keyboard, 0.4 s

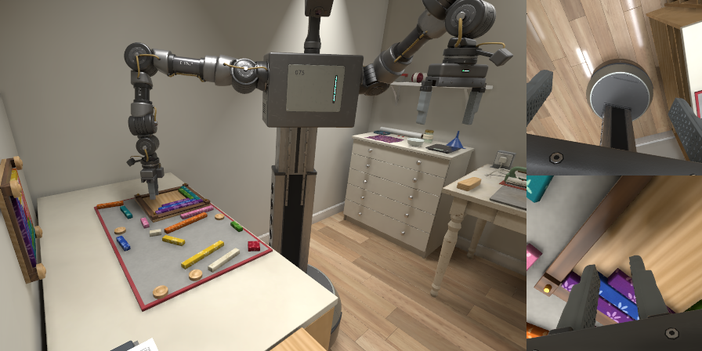R -434 482 1043, 0 100 0, -5 0 100, 30. L 432 94 664, 0 100 0, -99 0 -12, 110. Base. Camera 562, 1 35 94, 100 -3 0

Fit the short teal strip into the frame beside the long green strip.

R> a53 s20 e24
